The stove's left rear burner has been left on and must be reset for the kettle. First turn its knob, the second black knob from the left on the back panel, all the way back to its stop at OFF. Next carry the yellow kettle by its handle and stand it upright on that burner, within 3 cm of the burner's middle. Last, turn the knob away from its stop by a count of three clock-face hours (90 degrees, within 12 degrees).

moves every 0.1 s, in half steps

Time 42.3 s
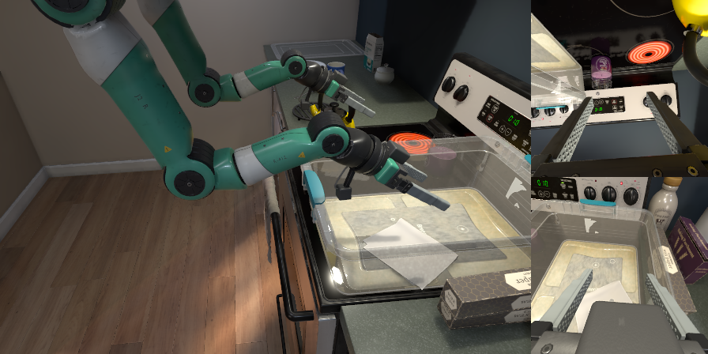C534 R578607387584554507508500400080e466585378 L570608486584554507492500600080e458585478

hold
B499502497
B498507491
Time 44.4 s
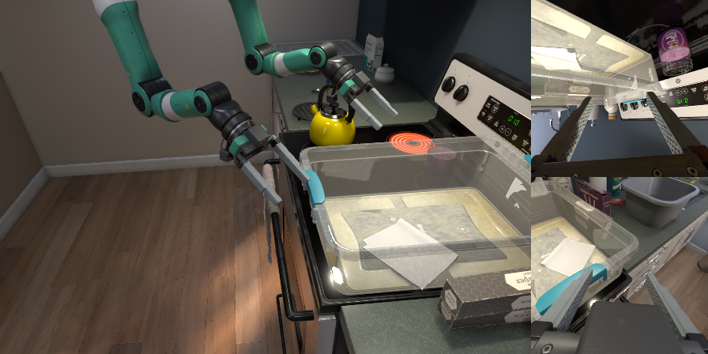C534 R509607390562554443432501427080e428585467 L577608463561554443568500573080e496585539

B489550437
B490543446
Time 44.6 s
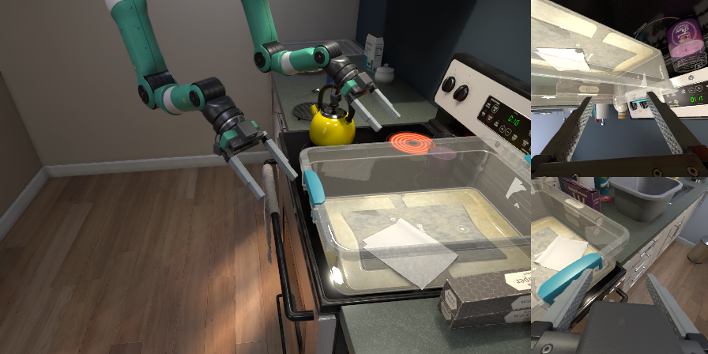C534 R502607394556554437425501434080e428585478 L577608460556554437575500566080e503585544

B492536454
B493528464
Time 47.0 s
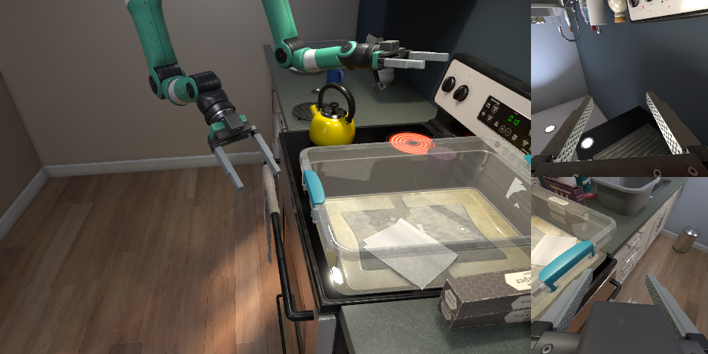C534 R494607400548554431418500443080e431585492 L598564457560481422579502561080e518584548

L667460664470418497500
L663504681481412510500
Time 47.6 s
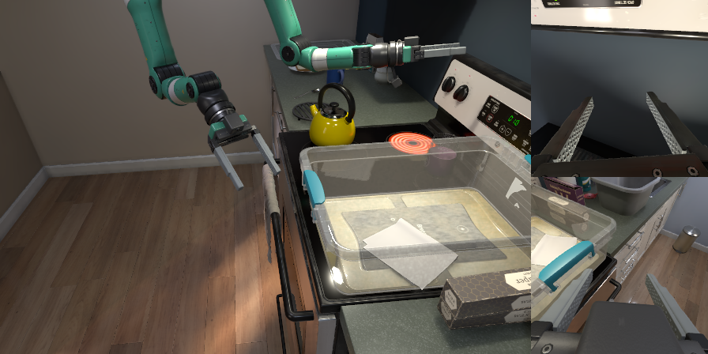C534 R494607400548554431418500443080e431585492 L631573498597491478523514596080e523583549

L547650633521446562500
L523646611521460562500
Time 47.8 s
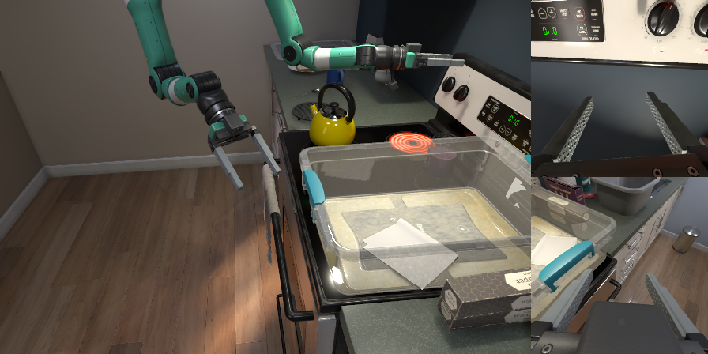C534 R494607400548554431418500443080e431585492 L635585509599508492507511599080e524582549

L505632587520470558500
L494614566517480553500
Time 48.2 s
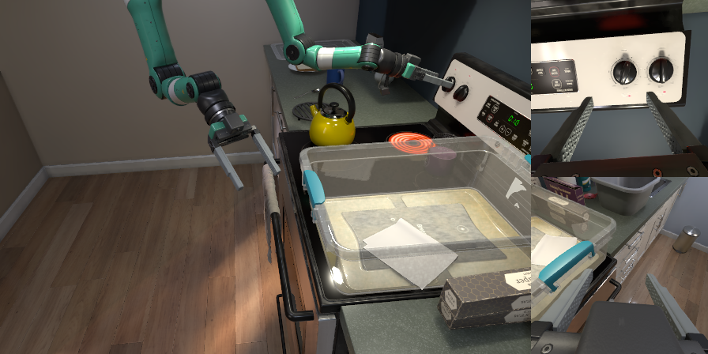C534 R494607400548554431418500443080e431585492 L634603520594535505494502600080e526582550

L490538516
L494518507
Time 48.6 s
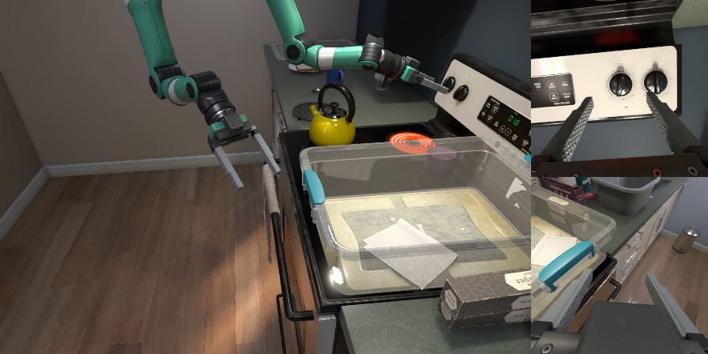C534 R494607400548554431418500443080e431585492 L633606521591540507492500600080e526582550

hold
L518508504511504498460
L534516505522508495460
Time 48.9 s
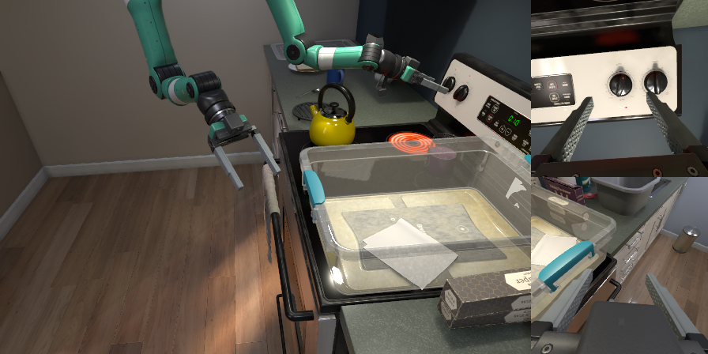C534 R494607400548554431418500443080e431585492 L634606521591540507493499600080e526582550

L551522509533512491460
L556524508537514490500
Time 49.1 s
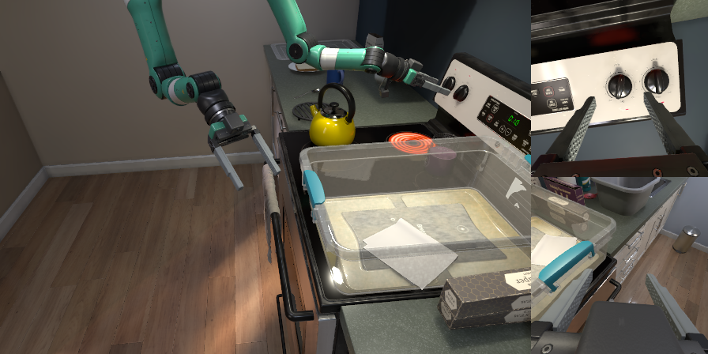C534 R494607400548554431418500443080e431585492 L636607522592538508494494600072e529580549

L552522505535514489465
L546520504533514491500
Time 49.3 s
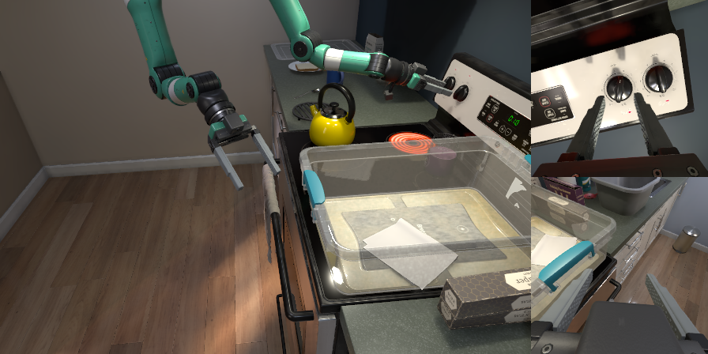C534 R494607400548554431418500443080e431585492 L642610522594534508498481598036e532579548

L540516503526512491500
L534514503522508495500
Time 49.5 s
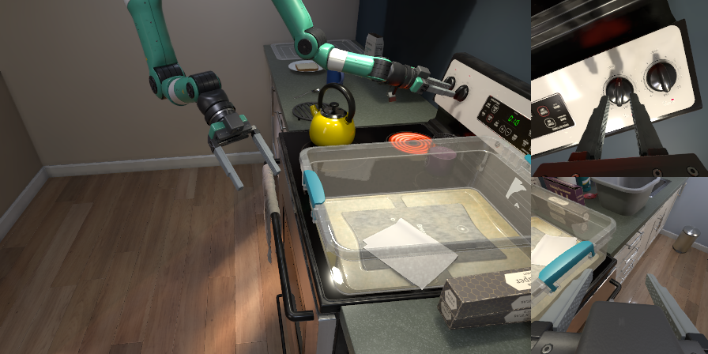C534 R494607400548554431418500443080e431585492 L645611523595531507501473596030e535577547

L530512503
L526510502506502499500
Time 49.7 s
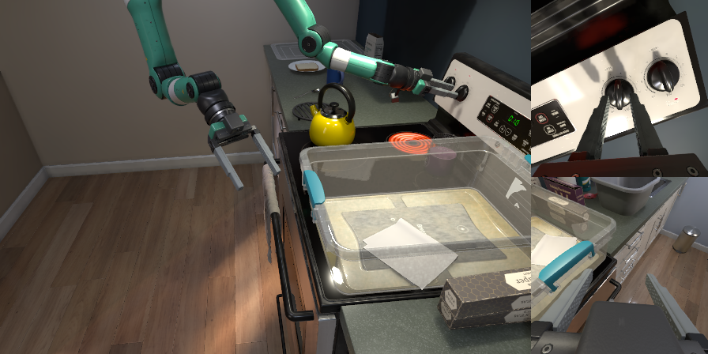C534 R494607400548554431418500443080e431585492 L648612523595529507502469595030e538575546

L518506500502502500500
L510504500
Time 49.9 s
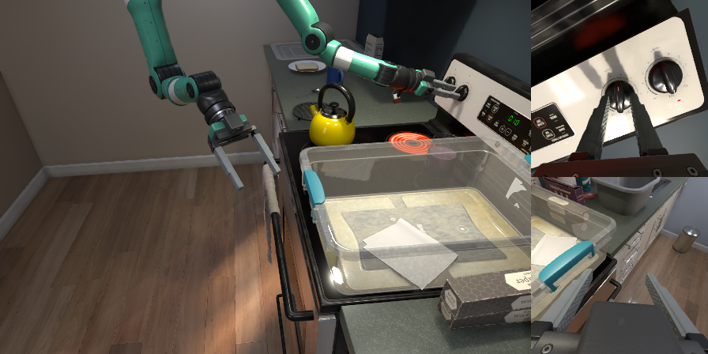C534 R494607400548554431418500443080e431585492 L649613523595529507503468595030e540573545

hold
L500502500500500500470
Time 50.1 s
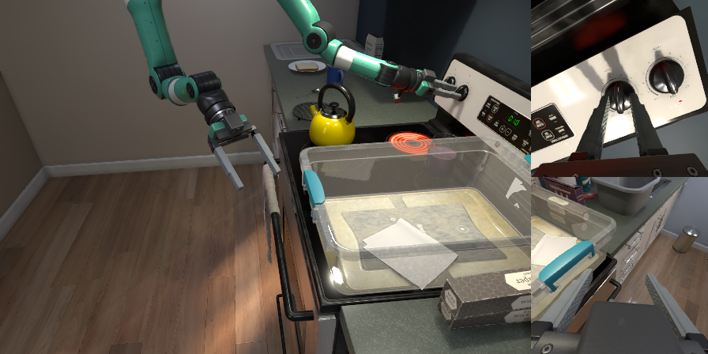C534 R494607400548554431418500443080e431585492 L650613523595529507503468595030e541572545

hold
hold
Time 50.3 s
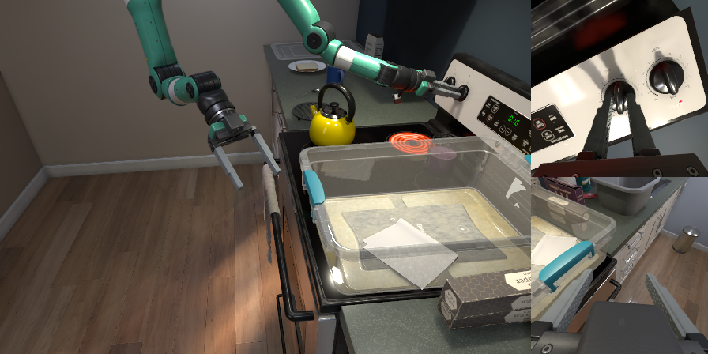C534 R494607400548554431418500443080e431585492 L650613523595529507503468595014e541572545

hold
L500500500496498499500
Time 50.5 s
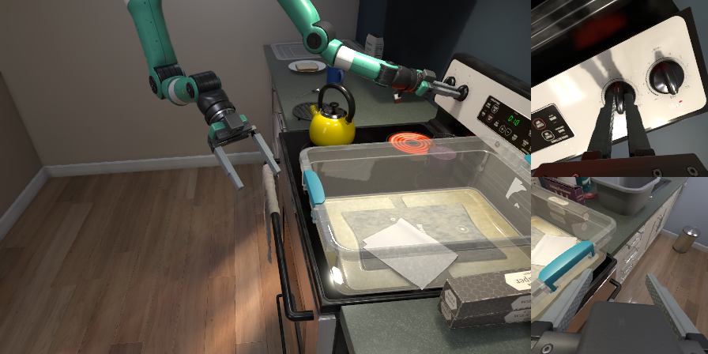C534 R494607400548554431418500443080e431585492 L650613523595529507503468595014e541572545

L500500500474492498500
L500500500446484496500
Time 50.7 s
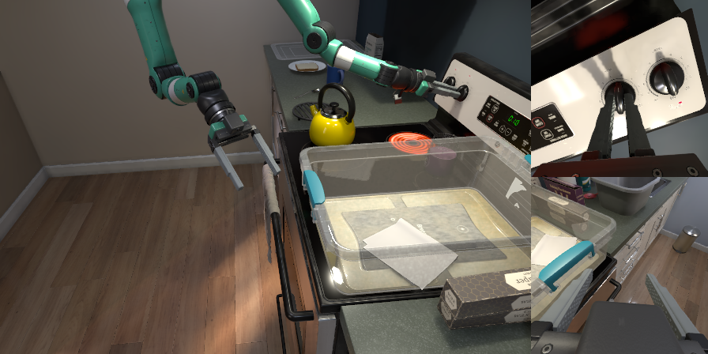C534 R494607400548554431418500443080e431585492 L650613523595529507503469595014e541572545

L500500500409472494500
L500500500381462492500
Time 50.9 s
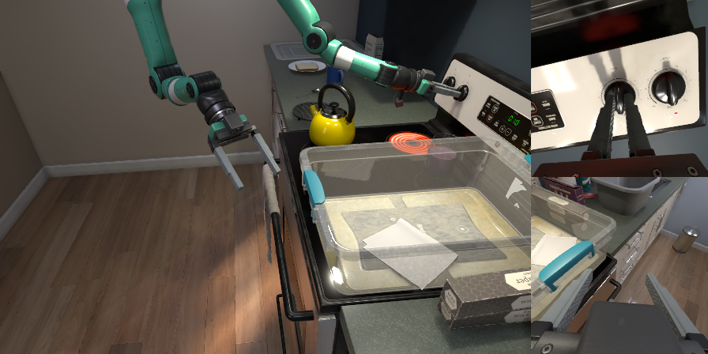C534 R494607400548554431418500443080e431585492 L650613523595529506495496600014e541572546

L502498502364456493500
L502498502357454491500
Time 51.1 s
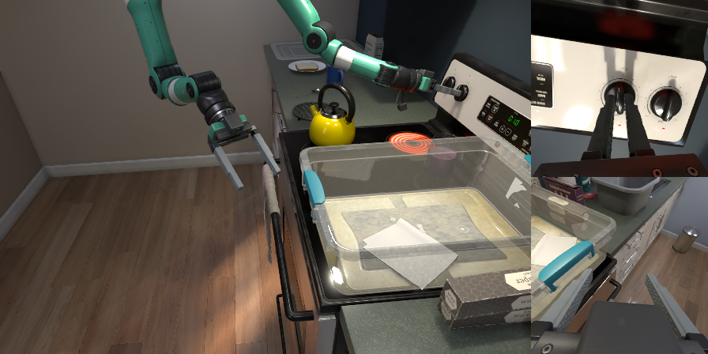C534 R494607400548554431418500443080e431585492 L650613523595529506484532593014e541572545

L502498502355454491500
L501500504355454491500
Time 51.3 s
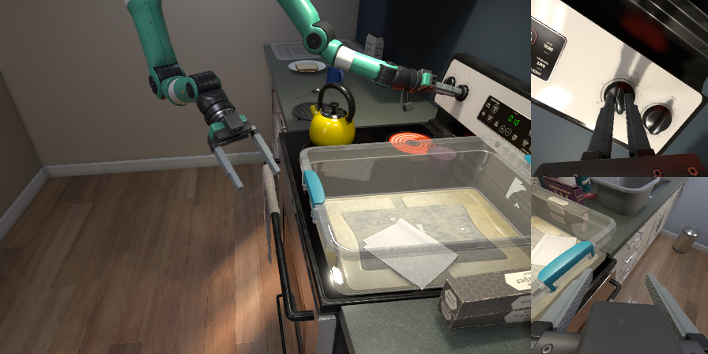C534 R494607400548554431418500443080e431585492 L650613522596529506476565572014e541572545

L501500504354454493500
L501500506354454493500
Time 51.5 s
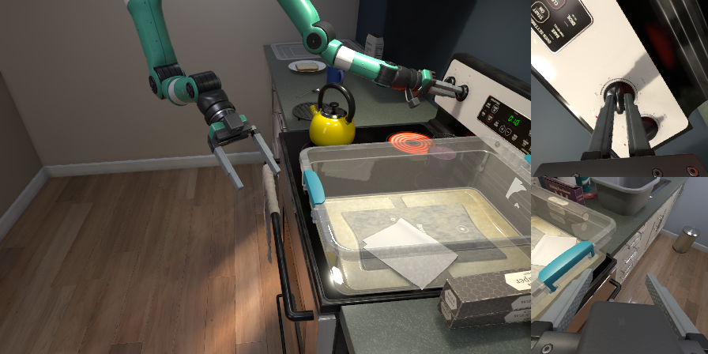C534 R494607400548554431418500443080e431585492 L650613522596529505472583548014e541572545

L501502506354452493500
L501502506354452493500
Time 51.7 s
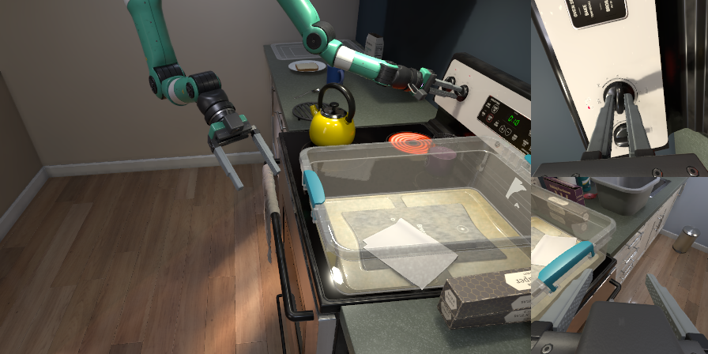C534 R494607400548554431418500443080e431585492 L650612522596529505471596500014e541572546

L501504506354452493500
L500504508354452493500
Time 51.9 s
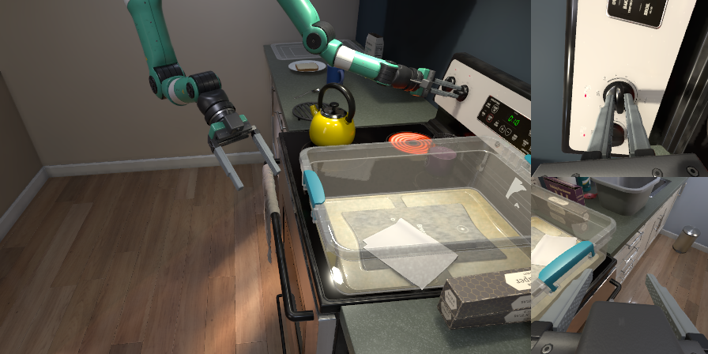C534 R494607400548554431418500443080e431585492 L650612522596529505475588460014e541572546

L498506508354452493500
L498506508354452493500
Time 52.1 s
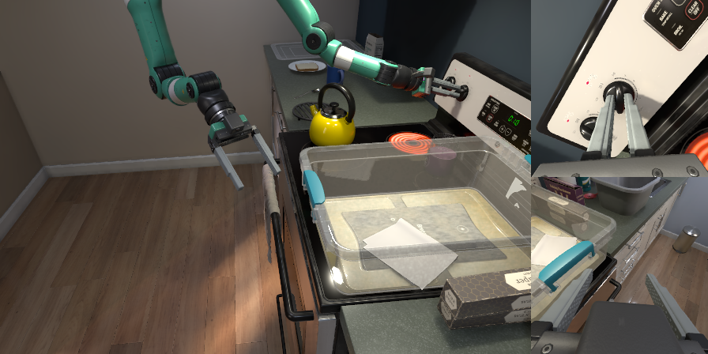C534 R494607400548554431418500443080e431585492 L650612522596529505481573435014e540573546

L499506506354450495500
L499508506358452495500
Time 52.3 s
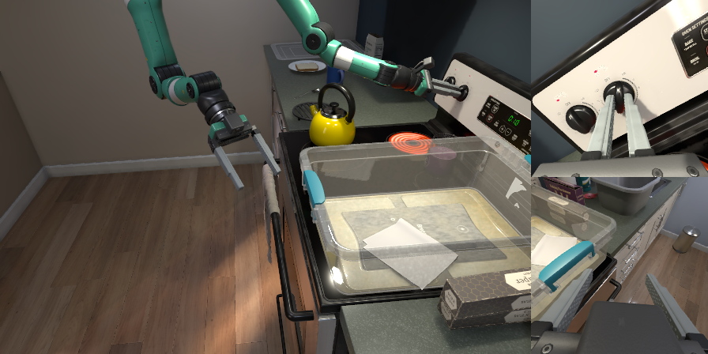C534 R494607400548554431418500443080e431585492 L650612523596528505495534406014e540573546

L499508504380460498500
L499508504408468498500
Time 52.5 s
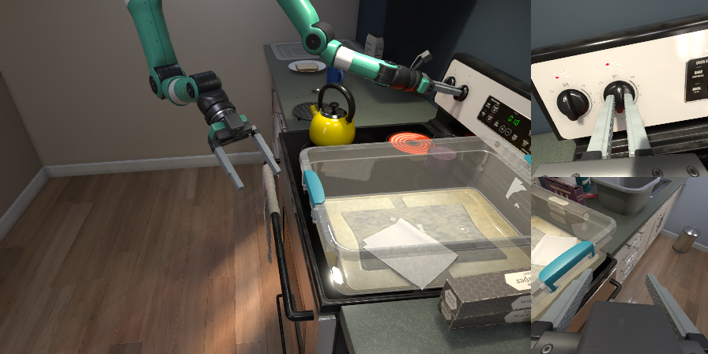C534 R494607400548554431418500443080e431585492 L650612523596527505505502400014e540573546

L500508502442480502500
hold
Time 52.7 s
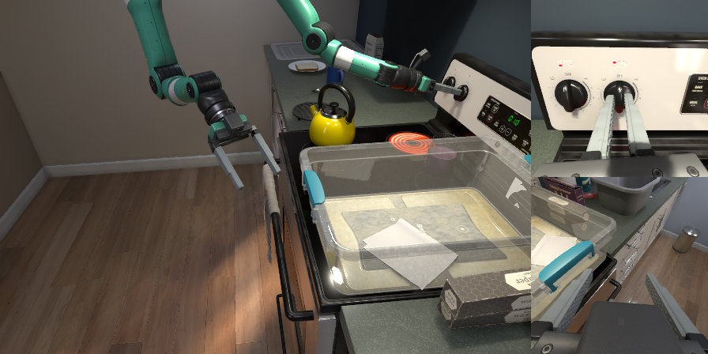C534 R494607400548554431418500443080e431585492 L650612523596528506509490401015e540573546

L500508502485494503500
hold
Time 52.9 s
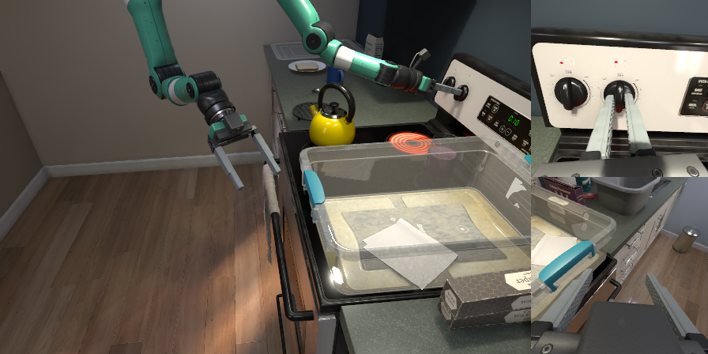C534 R494607400548554431418500443080e431585492 L650612523596528506511486402015e540573546

hold
hold
hold
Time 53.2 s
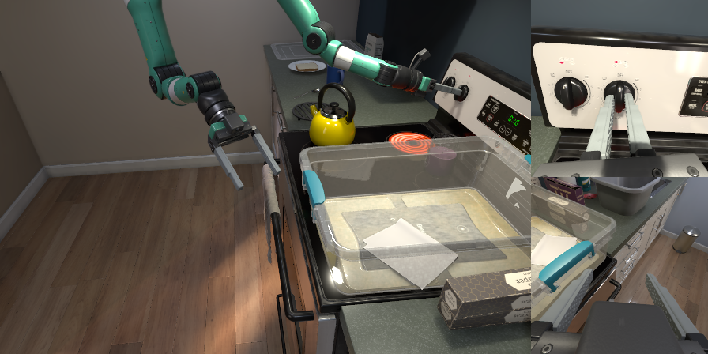C534 R494607400548554431418500443080e431585492 L650612523596528506511486402015e541573545

L500508502495498503515
hold
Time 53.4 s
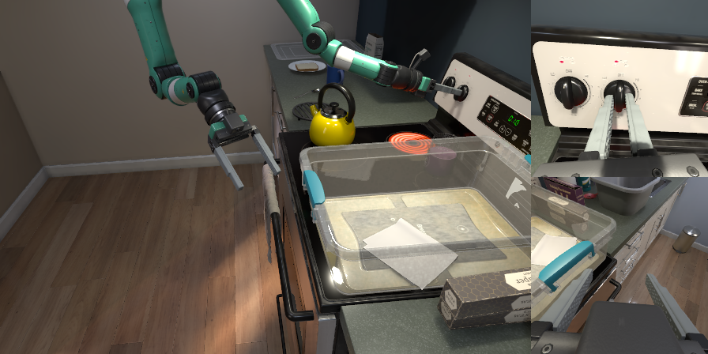C534 R494607400548554431418500443080e431585492 L650613523596529507511485402025e541573545

hold
hold
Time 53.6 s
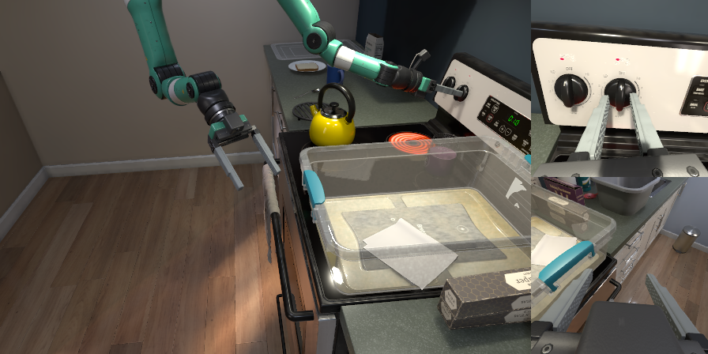C534 R494607400548554431418500443080e431585492 L650613523595529507512484402030e541572545

L496490509500494500504
L486472526506488499500
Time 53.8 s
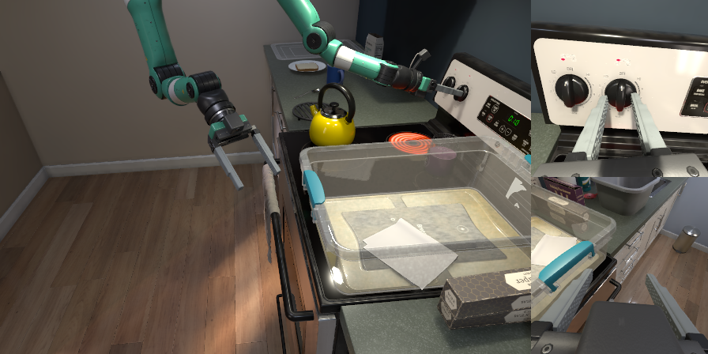C534 R494607400548554431418500443080e431585492 L650612524595529508513484402034e541572545

L479456551512480503506
L476450573518472512500
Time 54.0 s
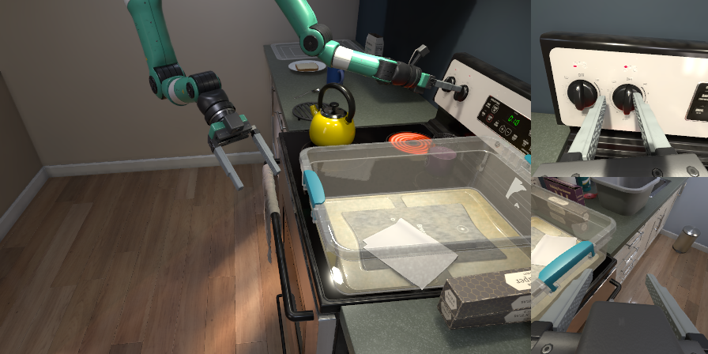C534 R494607400548554431418500443080e431585492 L648609528595529514518487403040e539574546

L479456587522468521506
L482466590522470529500
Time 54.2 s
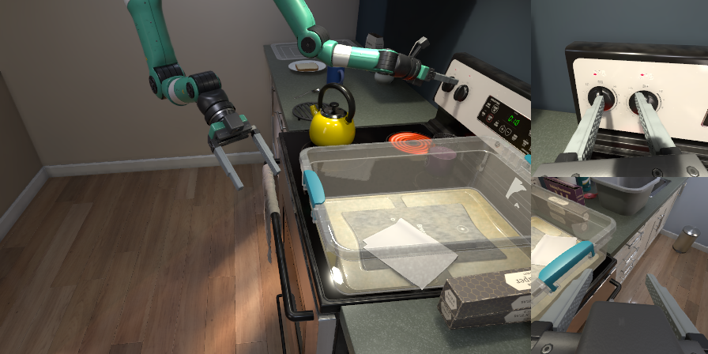C534 R494607400548554431418500443080e431585492 L646605534591533524527494404046e537576547

L481476586521474535507
L479484579520478539500
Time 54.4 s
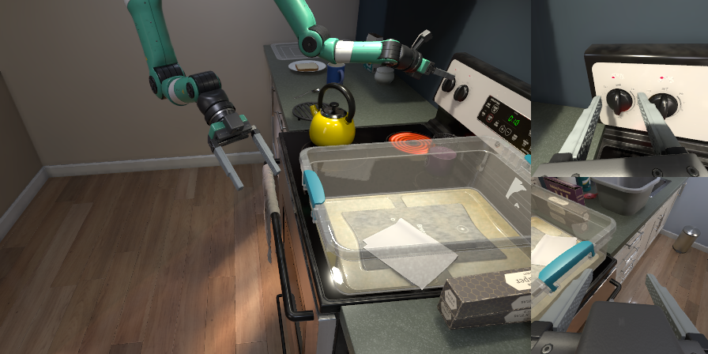C534 R494607400548554431418500443080e431585492 L645603541586540532534502406053e538576548

L477490569517482543506
L475494560514488546500
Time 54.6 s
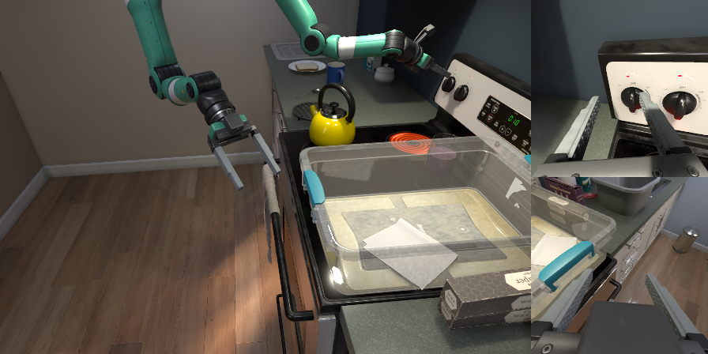C534 R494607400548554431418500443080e431585492 L643603547579548538538511408059e539575548

L472494551512492548507
L470494545510496549500
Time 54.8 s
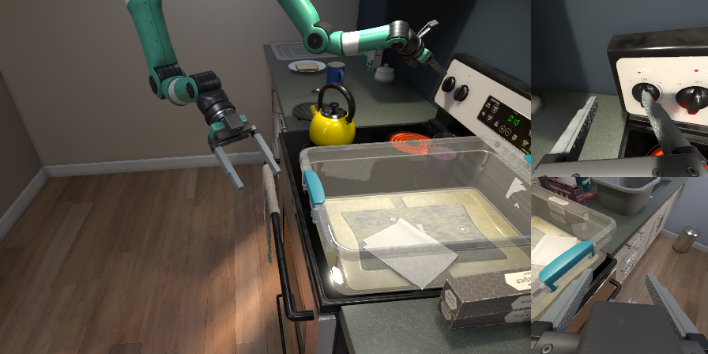C534 R494607400548554431418500443080e431585492 L641602551571557541538519409066e541573549

L467494538508502549500
L465494529505506550500
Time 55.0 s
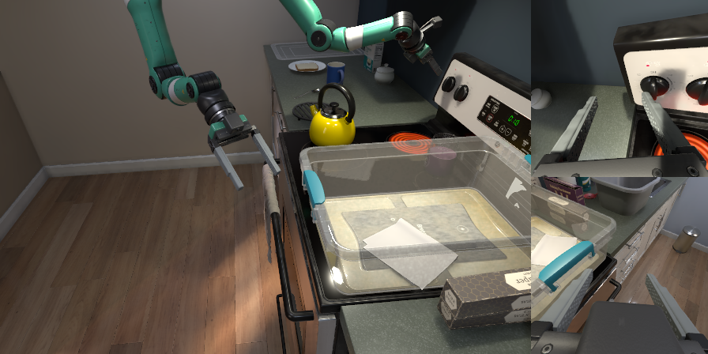C534 R494607400548554431418500443080e431585492 L638602554563565542535525410066e544572549

L464492523503510550500
L464490517501514549500
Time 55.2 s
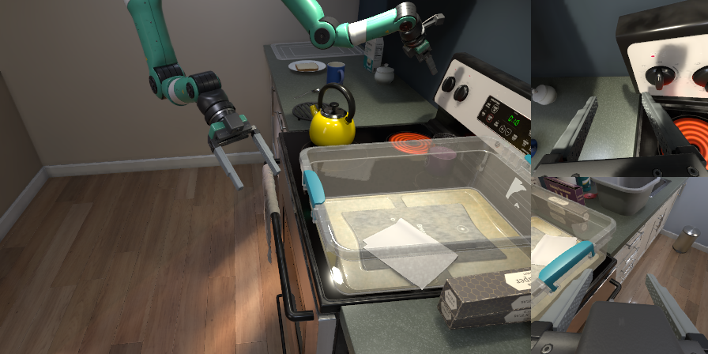C534 R494607400548554431418500443080e431585492 L636601555555572541528530409066e546570550

L464486515500516547500
L463482512498518547500
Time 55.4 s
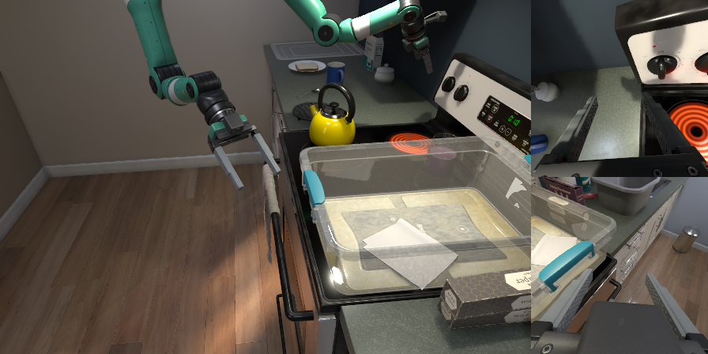C534 R494607400548554431418500443080e431585492 L633600557547579539520533408066e549568551

L461480508498522545500
L462476506496524544500
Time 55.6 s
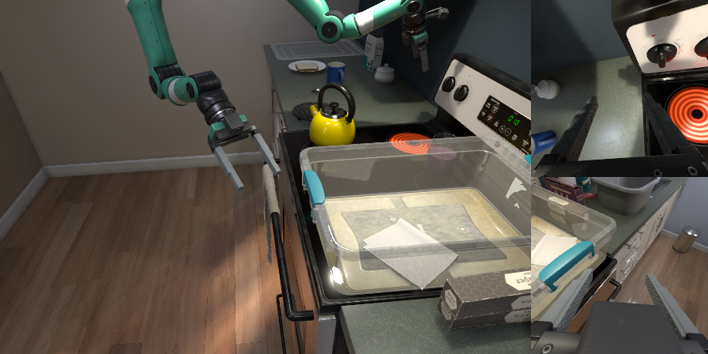C534 R494607400548554431418500443080e431585492 L630598557540585536510534407066e551566551

L463476502495524540500
L467476503494522536500
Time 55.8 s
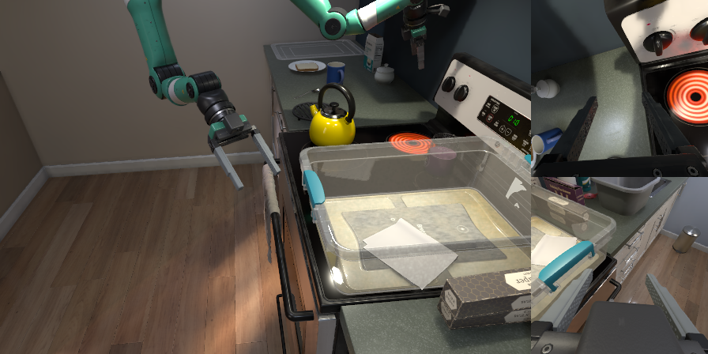C534 R494607400548554431418500443080e431585492 L627597557534588533503534406066e553564552

L473482500494518525500
L485488501497512516500
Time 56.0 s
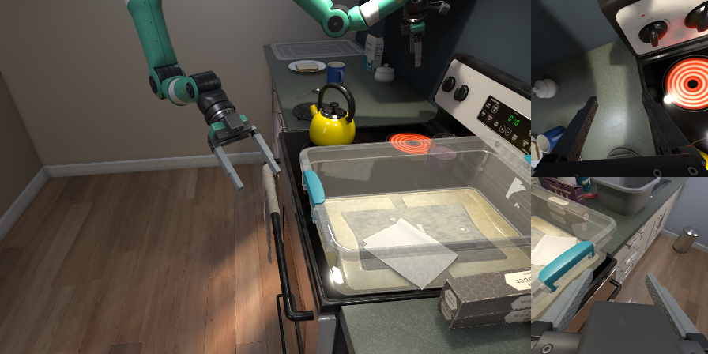C534 R494607400548554431418500443080e431585492 L625595557527592529493532406066e555562553

hold
L498498500
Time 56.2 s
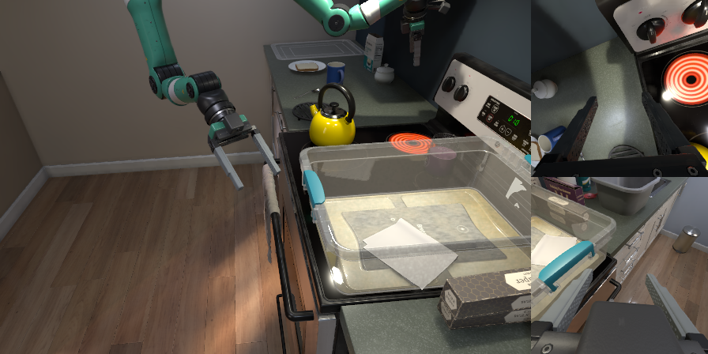C534 R494607400548554431418500443080e431585492 L624594557526592528491532406066e556561553

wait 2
L500500500
B495499495
